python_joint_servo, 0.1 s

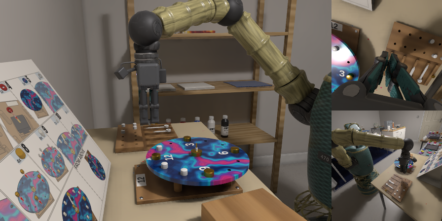R joints 142 15 42 85 -36 -77 45, 779 -48 100, 0 -1 -100, -9 -100 1, 7. Torso joints 246. Camera 889 598 284, -23 -94 -25, -97 24 -2
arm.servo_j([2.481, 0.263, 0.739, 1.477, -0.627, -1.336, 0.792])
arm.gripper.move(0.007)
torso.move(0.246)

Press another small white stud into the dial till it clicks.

arm.servo_j([2.489, 0.212, 0.770, 1.472, -0.594, -1.336, 0.836])
arm.gripper.move(0.006)
